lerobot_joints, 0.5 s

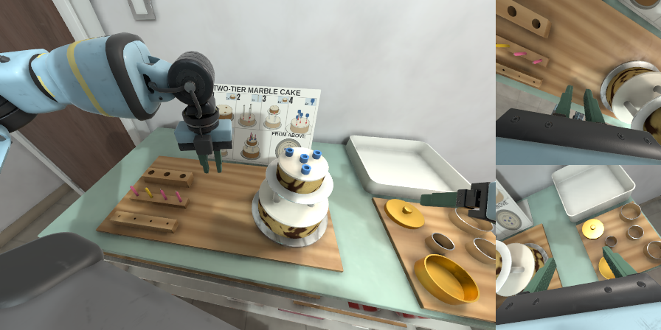R joints 99 58 -45 136 66 -103 64, 477 -265 226, 60 0 -80, -1 -100 -1, 88. L joints 143 48 -102 113 -74 88 -93, 462 215 182, 1 -1 -100, 39 -92 1, 22. Torso joints 366. Base. Head 20 43. Camera 206 28 473, 69 25 -68, 34 -94 0
{"right_j1.pos": 99.5, "right_j2.pos": 58.3, "right_j3.pos": -45.1, "right_j4.pos": 136.1, "right_j5.pos": 65.7, "right_j6.pos": -103.2, "right_j7.pos": 64.3, "right_grip.pos": 80, "left_j1.pos": 143.3, "left_j2.pos": 48.0, "left_j3.pos": -102.2, "left_j4.pos": 113.5, "left_j5.pos": -73.9, "left_j6.pos": 88.3, "left_j7.pos": -93.2, "left_grip.pos": 20, "t1.pos": 366.3, "forward.pos": 0.0, "left.pos": 0.0, "turn_left.pos": 0.0, "pan.pos": 19.8, "tilt.pos": 43.0}

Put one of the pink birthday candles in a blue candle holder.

{"right_j1.pos": 99.5, "right_j2.pos": 58.3, "right_j3.pos": -45.1, "right_j4.pos": 136.1, "right_j5.pos": 65.7, "right_j6.pos": -103.2, "right_j7.pos": 64.4, "right_grip.pos": 80, "left_j1.pos": 139.8, "left_j2.pos": 64.9, "left_j3.pos": -107.2, "left_j4.pos": 121.5, "left_j5.pos": -82.7, "left_j6.pos": 86.3, "left_j7.pos": -101.7, "left_grip.pos": 20, "t1.pos": 366.0, "forward.pos": -0.1, "left.pos": 0.1, "turn_left.pos": 0.0, "pan.pos": 19.7, "tilt.pos": 43.0}
